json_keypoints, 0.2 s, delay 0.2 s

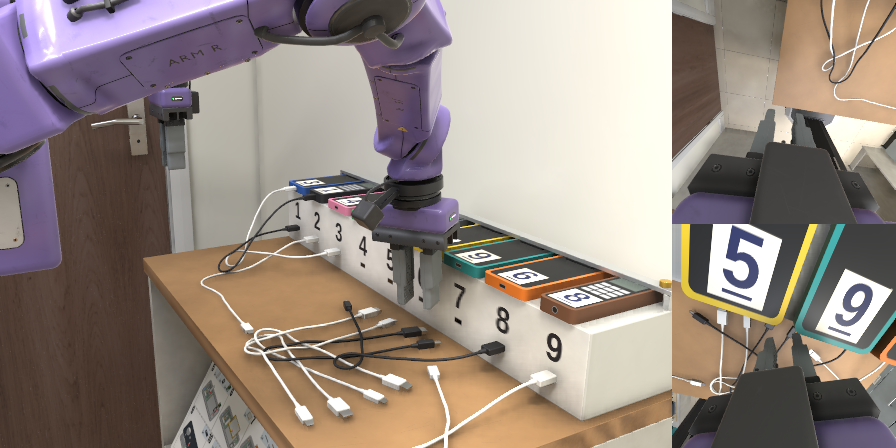R 535 -152 68, 10 2 -100, 51 -86 3, 24. L 365 333 172, 0 0 -100, 0 -100 0, 26. Base. Camera 73 -811 387, 45 85 -27, 88 -47 0
{"right": {"points": [523.6, -154.8, 187.3, 524.1, -133.4, 67.2, 546.2, -171.2, 68.6]}, "left": {"points": [365.3, 333.2, 291.6, 364.9, 310.2, 171.6, 365.0, 356.1, 171.6]}, "base": [0.0, 0.0, 0.000]}

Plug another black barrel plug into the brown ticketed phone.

{"right": {"points": [517.8, -46.5, 183.8, 503.4, -35.4, 63.6, 538.5, -54.3, 64.2]}, "left": {"points": [364.4, 333.0, 292.3, 364.1, 309.9, 172.4, 364.2, 355.8, 172.3]}}
